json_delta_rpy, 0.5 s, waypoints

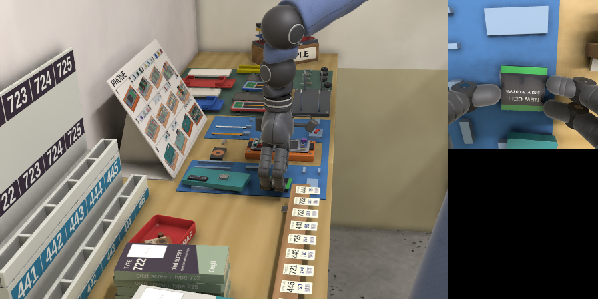R 650 -169 16, 0 0 -100, -48 88 0, 49, tips 0 -36 159, 15 34 161, -15 35 160. Camera -144 774 657, 65 -64 -41, -71 -70 -4

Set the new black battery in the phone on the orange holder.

{"arm": {"position": {"x": 0.6, "y": 0.2, "z": -4.3}, "grip": 0.20, "thumb": {"thumb_x": 0.0, "thumb_y": 4.5, "thumb_z": 0.0}, "index": {"index_x": 0.0, "index_y": -4.0, "index_z": 0.0}, "middle": {"middle_x": 0.0, "middle_y": -4.5, "middle_z": 0.0}}}
